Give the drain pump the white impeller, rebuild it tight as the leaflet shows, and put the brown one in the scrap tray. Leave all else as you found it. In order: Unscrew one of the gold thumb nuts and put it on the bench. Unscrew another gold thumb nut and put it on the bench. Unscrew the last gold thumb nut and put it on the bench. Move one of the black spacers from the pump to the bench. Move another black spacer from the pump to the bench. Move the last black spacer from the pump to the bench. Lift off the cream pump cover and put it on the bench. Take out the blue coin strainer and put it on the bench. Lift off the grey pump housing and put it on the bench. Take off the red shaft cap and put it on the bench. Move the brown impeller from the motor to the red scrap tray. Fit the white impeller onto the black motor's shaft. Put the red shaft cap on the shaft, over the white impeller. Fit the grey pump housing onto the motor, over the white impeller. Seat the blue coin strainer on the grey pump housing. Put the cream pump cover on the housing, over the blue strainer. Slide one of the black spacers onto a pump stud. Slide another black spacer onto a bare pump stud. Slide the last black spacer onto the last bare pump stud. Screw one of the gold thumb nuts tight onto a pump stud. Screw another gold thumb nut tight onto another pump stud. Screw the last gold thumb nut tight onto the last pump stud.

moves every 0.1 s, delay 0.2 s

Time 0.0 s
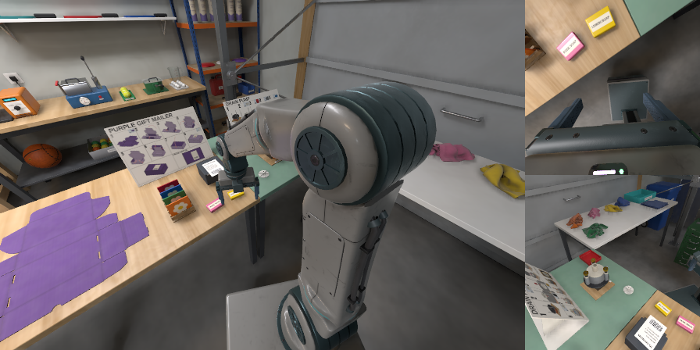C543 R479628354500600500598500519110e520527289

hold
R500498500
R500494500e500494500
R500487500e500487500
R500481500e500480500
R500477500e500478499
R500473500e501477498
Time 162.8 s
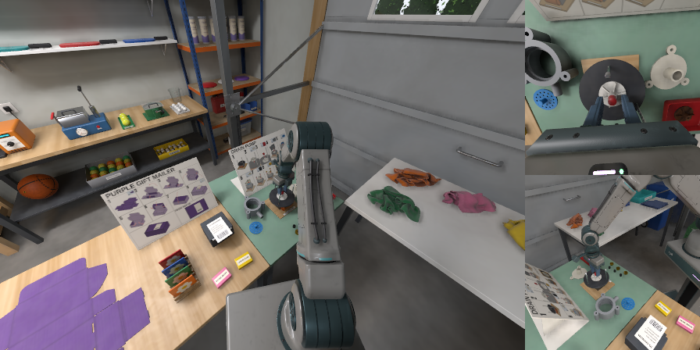C543 R526682412501600500577499563032e528563349

R460470491
R449484488499500500540
R444497487499500500540
R446511487500500500540
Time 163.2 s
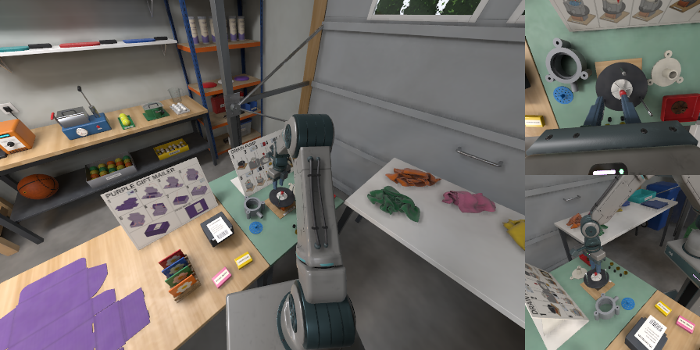C543 R517669410501600500578499563032e524556342

R449523488500500500538
R457534489
R467543492
R480542495
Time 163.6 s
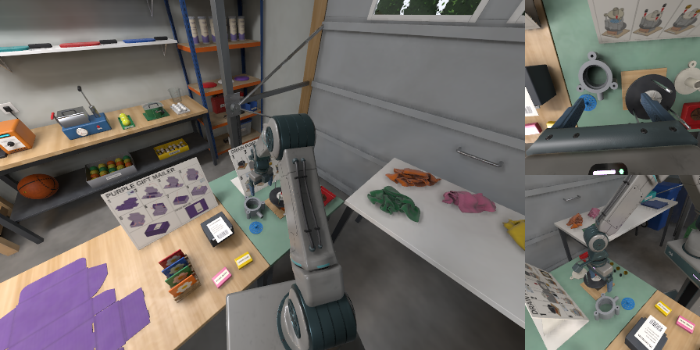C543 R496672405501600500578499563110e513556341

R491533498
R497519499
R500508499
hold
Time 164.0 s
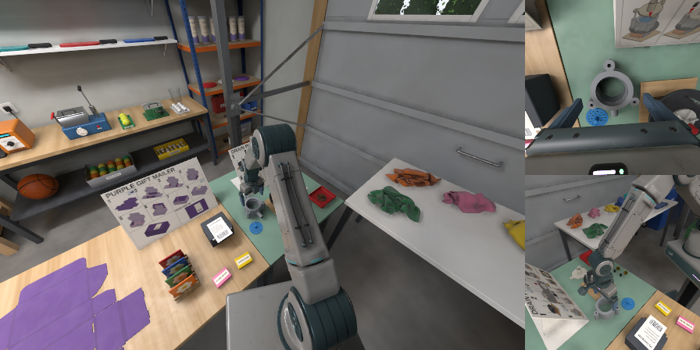C543 R486688403501600499578499563110e505565347

hold
hold
R500507500
R500515501
R500522501
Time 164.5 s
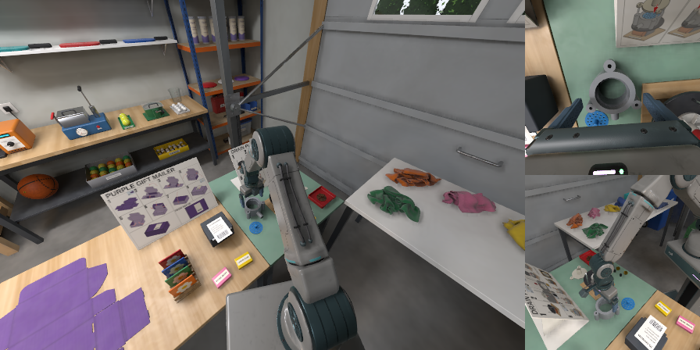C543 R486690403501600500578500563110e505567347

R500524500
R500522500
R500518500
R500510500
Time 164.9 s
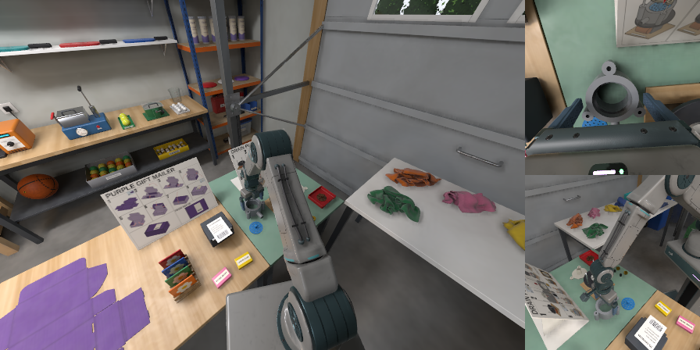C543 R486697403501600500578500563110e504572350

hold
hold
R500499500500500500460
R500500500500500500460
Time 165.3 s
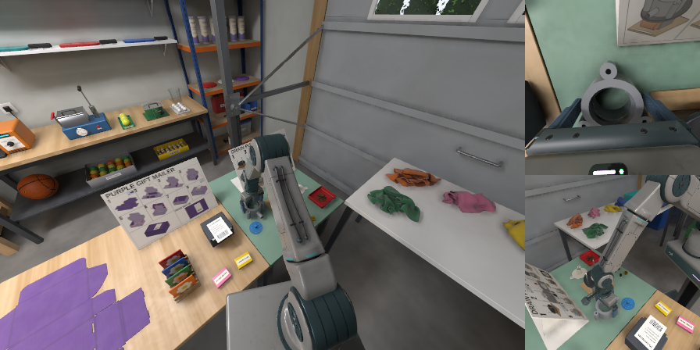C543 R486702403501600500577500563110e503575352

R500500500500500500460
R500500500500500500490
R500500500500500500490
R500500500500500500490
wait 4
R500496500
R500490500
R501475500
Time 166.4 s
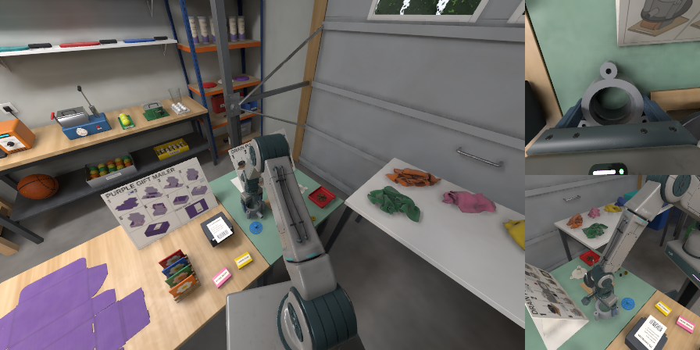C543 R486702403501600500577500563096e503575352

R502461501
R504451502
R506448502
R509448503
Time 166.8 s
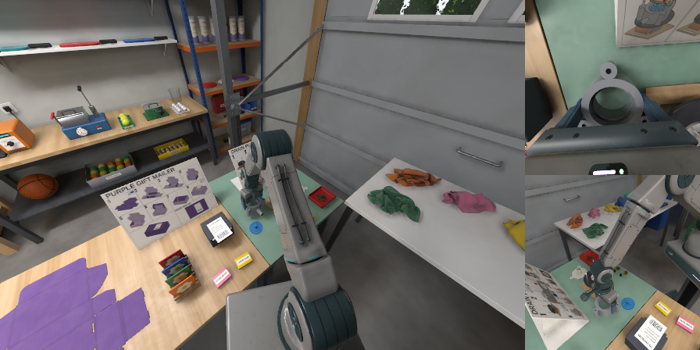C543 R486693403501600500578499563096e505569349

R513448504
R519450506
R524454507
R532461509
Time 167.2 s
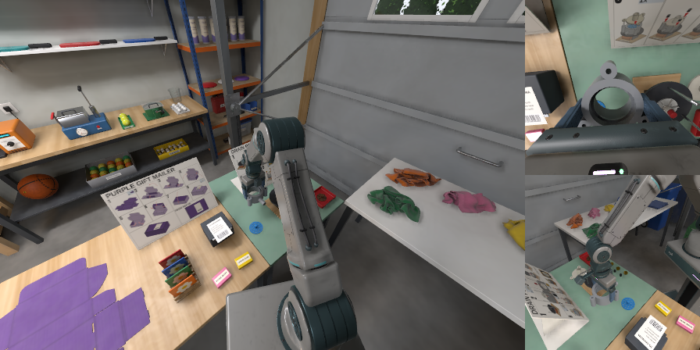C543 R490673404501600500578499563096e510557341

R539469512
R546481514
R549494515
R547507514
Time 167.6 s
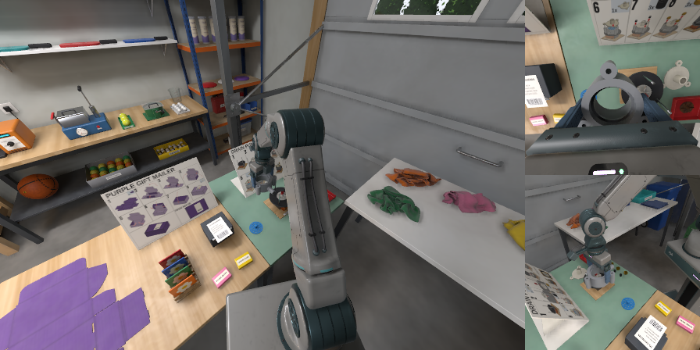C543 R502656408501600500578500563096e518550336

R542514512
R530516508
R517513505
R506507502
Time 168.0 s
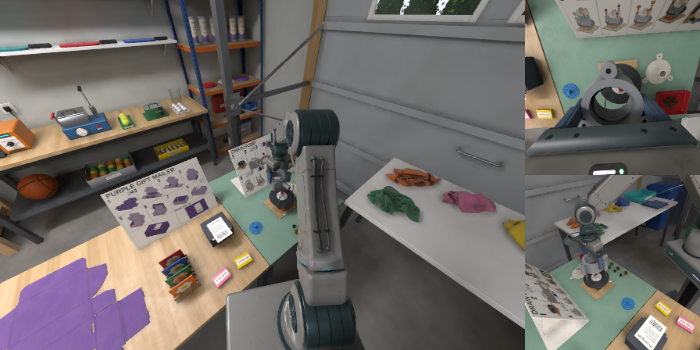C543 R520657413501600499578500563096e526552339

hold
hold
hold
R500500500
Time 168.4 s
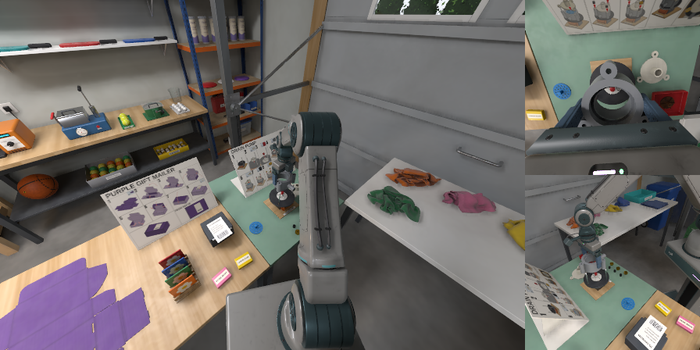C543 R525661414501600499578500563096e528554341

R501501499
R502502498
R503503496
R503503496
R503503496
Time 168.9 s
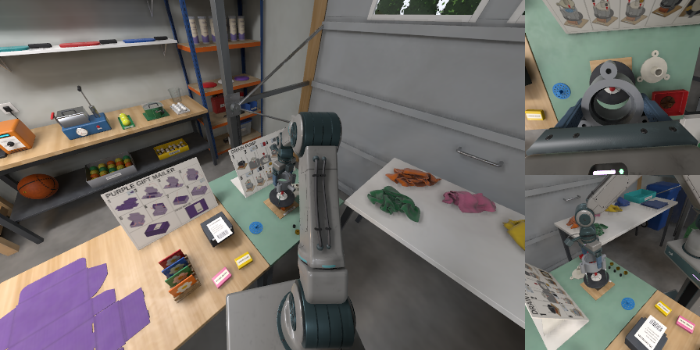C543 R525662414501600500578500563096e528554341

R503503496
R502504497
R501505499
R500506500
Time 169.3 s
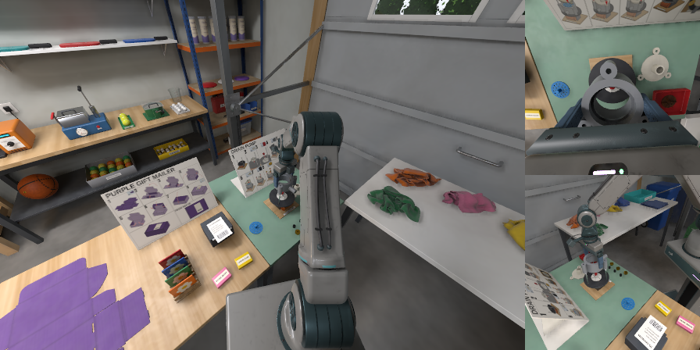C543 R527663412501600499578500563096e529554341

R500506500
R500505499
R500505499
R500505500
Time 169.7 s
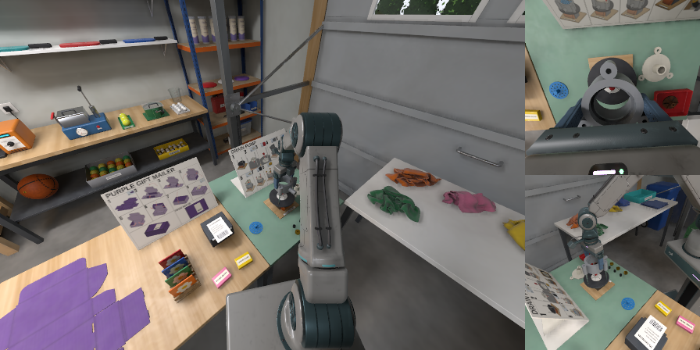C543 R527666412501600499578500563096e529555342

R500506500
R500505500
R500504500
hold
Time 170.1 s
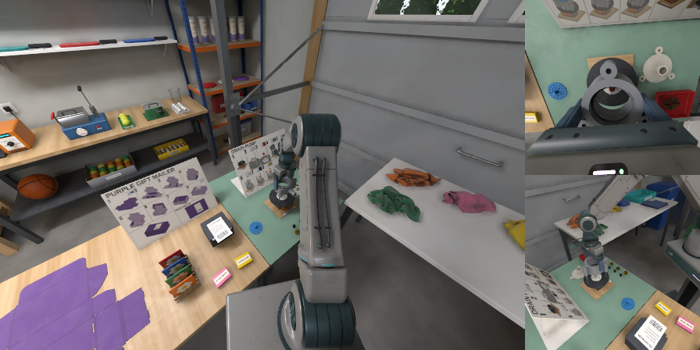C543 R527668412501600500578500563096e529556343

hold
hold
R500506499
R500513499
R500523500
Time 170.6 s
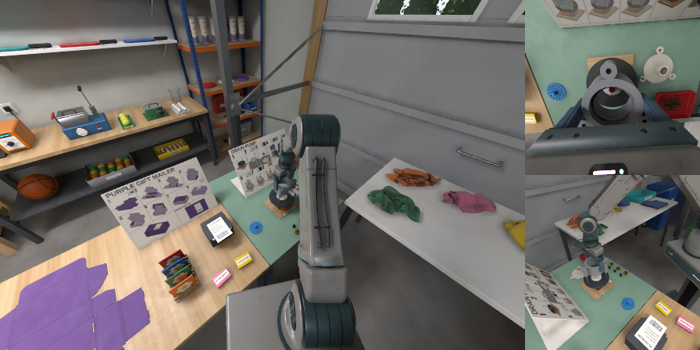C543 R527669412501600499578500563096e529557343

R500527500
R500528499
R500524499
R501517500
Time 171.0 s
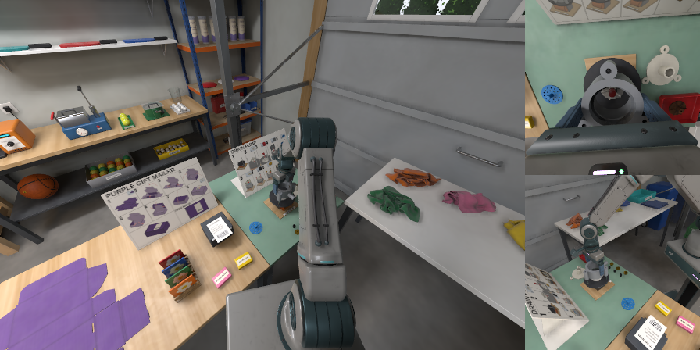C543 R527677412501600499578500563096e529561347

R501511500
R500505500
hold
hold
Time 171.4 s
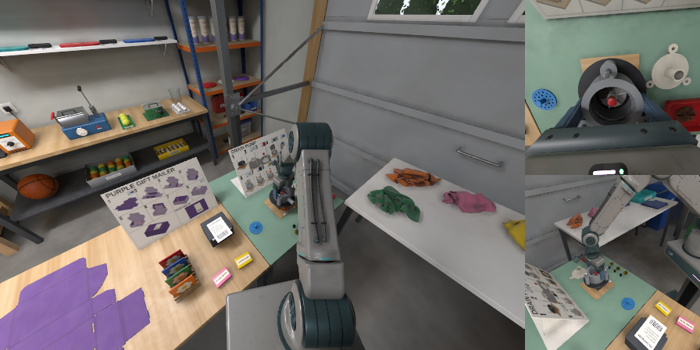C543 R527685412501600499578500563096e529565350

R500500501
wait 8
R500500500500500500515
hold
hold
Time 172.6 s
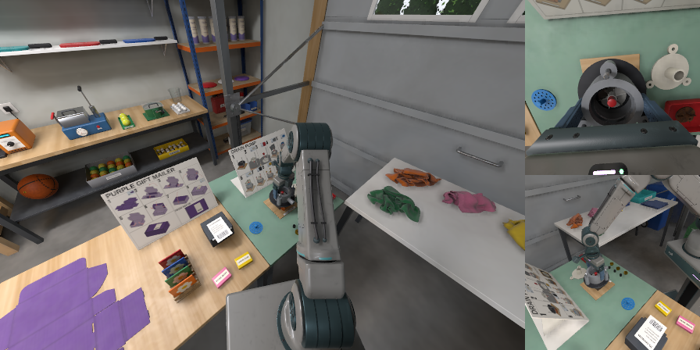C543 R527685412501600499578500563096e529565350

hold
R500498500
R500494499
R500487499
R500480499
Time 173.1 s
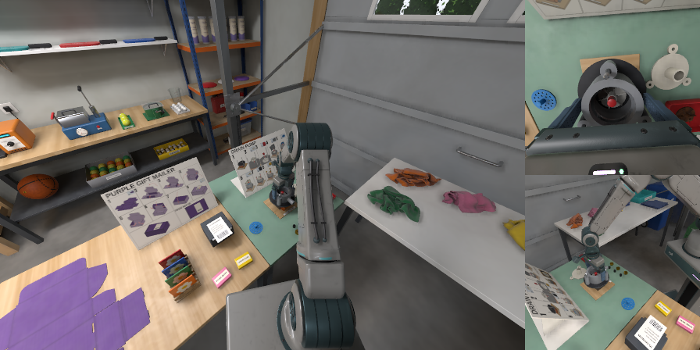C543 R527685412501600499578500563110e529565350

R498471498
R495462494
R487459486
R477463476
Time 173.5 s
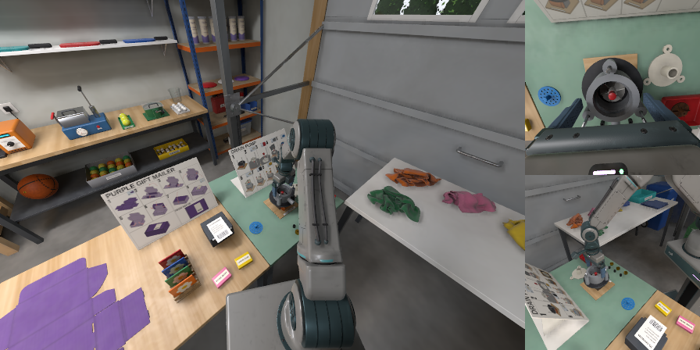C543 R526677412501600499578500563110e529560346

R469475467500500500460
R464488462500500500460
R463501459499500500460
R463511460499499500460
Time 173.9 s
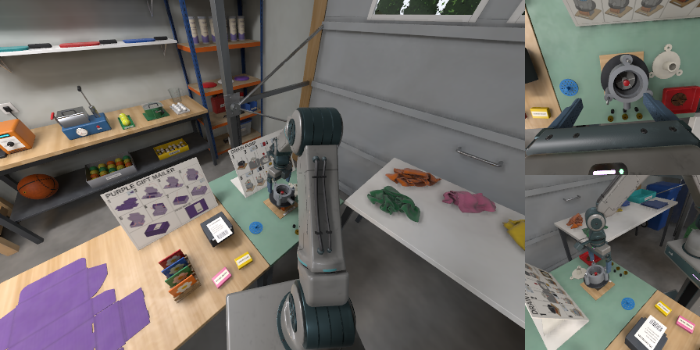C543 R518663403501600500578499563098e525549336

R465520462
R467528465
R471536469
R475542473
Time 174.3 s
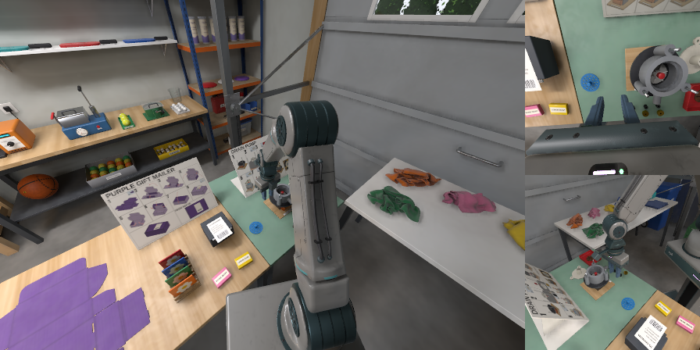C543 R504666387501600500577499564030e518544329

R481546479
R487548485
R492543491
R496532496
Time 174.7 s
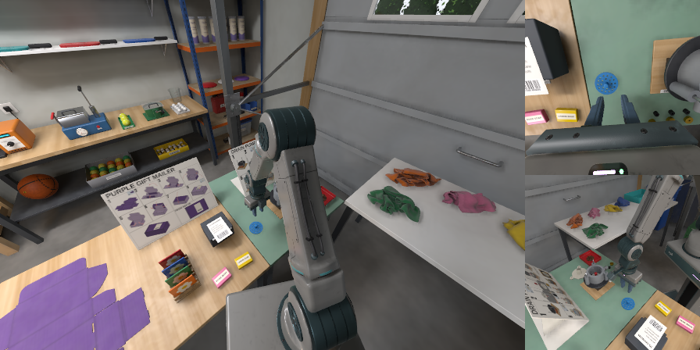C543 R493682376501600499577499564030e509550333

R499518498
R500507499
hold
hold
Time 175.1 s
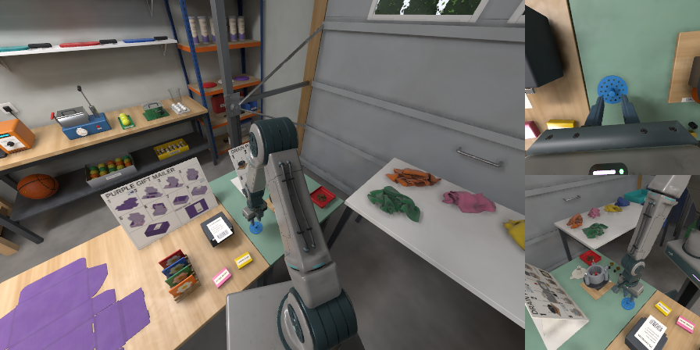C543 R491696374501600499577500564030e504558340

R500505501
R500511501
R500518500
R500520500
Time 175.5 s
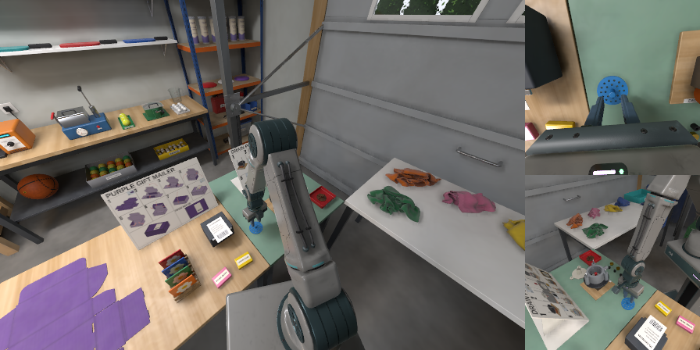C543 R491698374501600499577500564030e504559341

R500518499
R500514500
R500508500
hold
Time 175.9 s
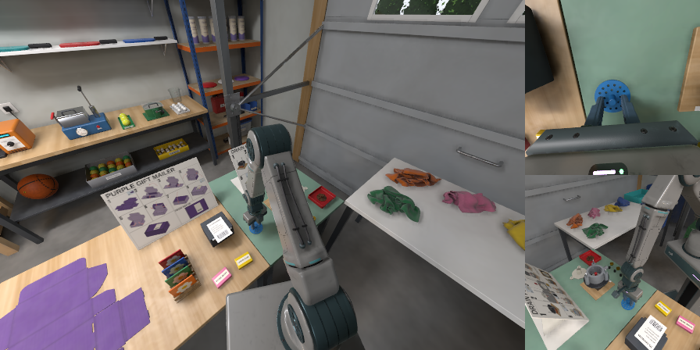C543 R491705373501600499577500564030e502564345

hold
R501500500500500500470
hold
R500500500
hold
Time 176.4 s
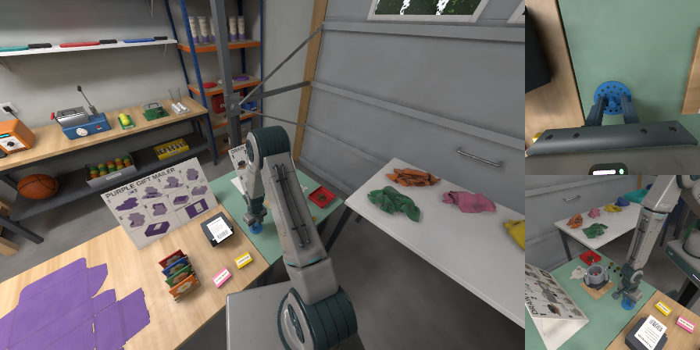C543 R491706374501600499577500564030e502566346

hold
hold
R500496500
R501489500
R503473503
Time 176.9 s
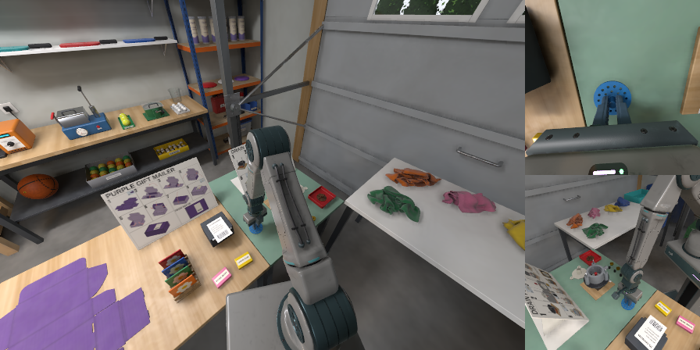C543 R491706374501600499577500564012e502566346

R506458507
R512449513
R517448518
R522450524
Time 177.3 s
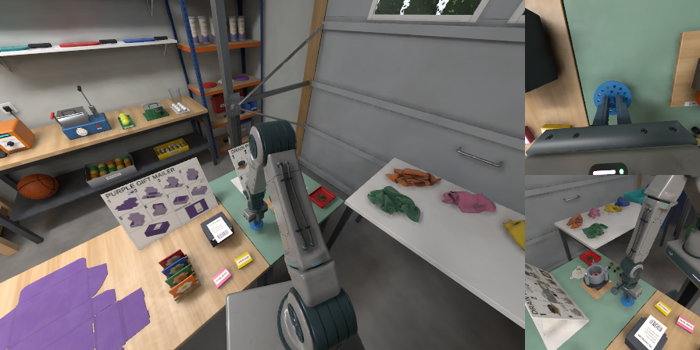C543 R492697375501600500577500564012e505559341

R524453527
R528457530
R530461533
R533466536
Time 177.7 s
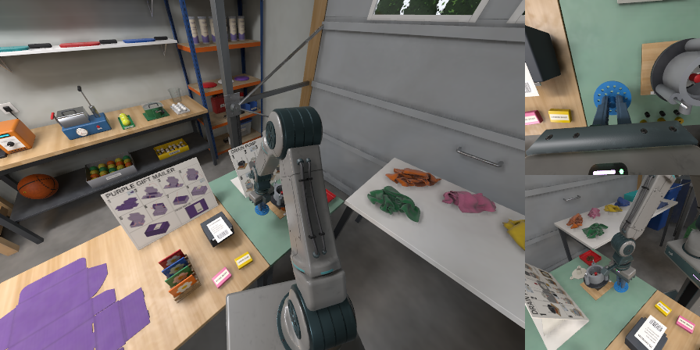C543 R500676384501600499577500564012e515548333

R534472538
R536483540
R536497540
R531519534
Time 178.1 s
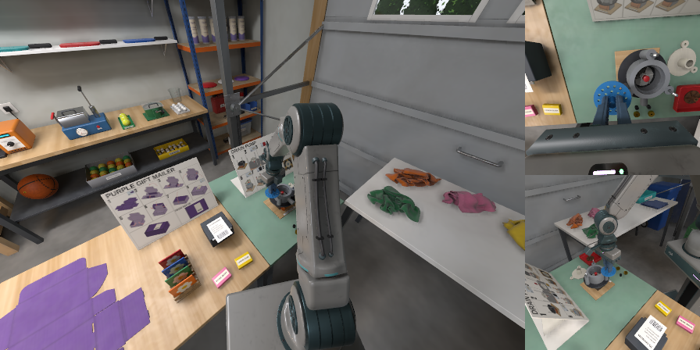C543 R513662398501600499577500564012e524547333

R522536524
R511537512
R504527505
R501513500
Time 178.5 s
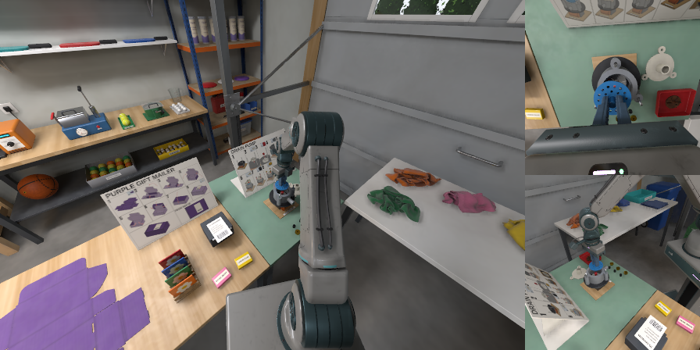C543 R525667411501600498577500564012e529556342

R500505499
hold
hold
R500500500
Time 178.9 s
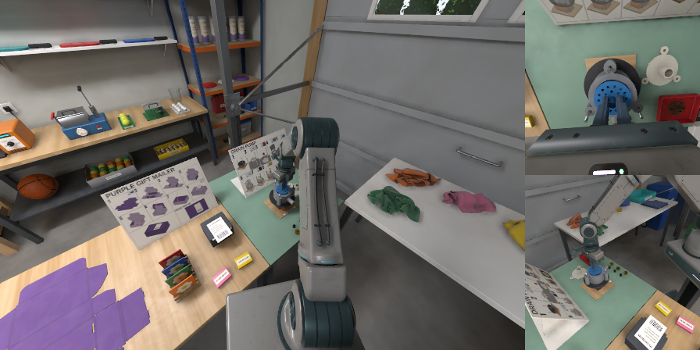C543 R526675412501600499577500564012e530560346

R501501500
R501503500501500500500
R500504500
R500505500
R500506500
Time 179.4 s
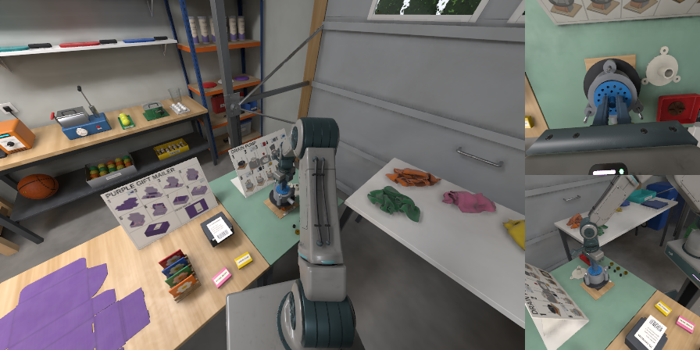C543 R527675412501600500577499564012e530560346

R500507500
R500506500
R500506500
R500505500
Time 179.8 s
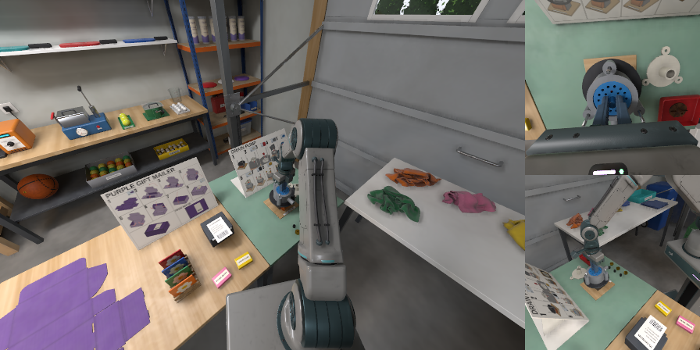C543 R526678412501600500577499564012e530561347

R500504500
hold
hold
R500500500
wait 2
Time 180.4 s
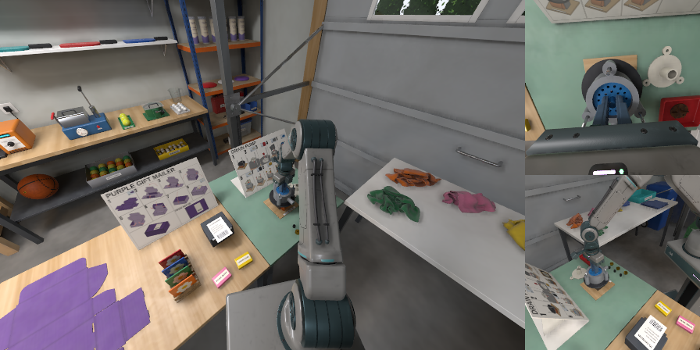C543 R526679413501600500577499564012e530562348

hold
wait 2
R500500500500500500518
hold
hold
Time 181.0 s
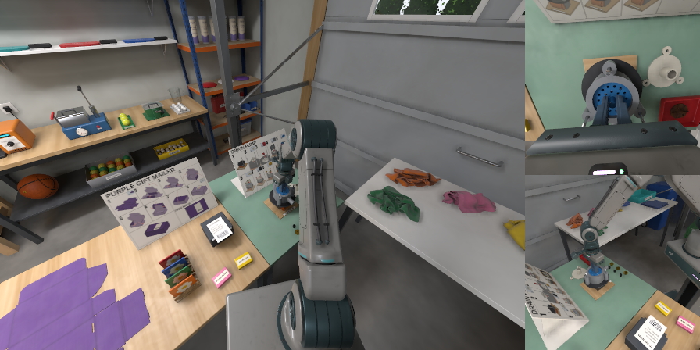C543 R526679412501600500577499564012e530562348

hold
R500499499
R500497499
R500492500
R500487500
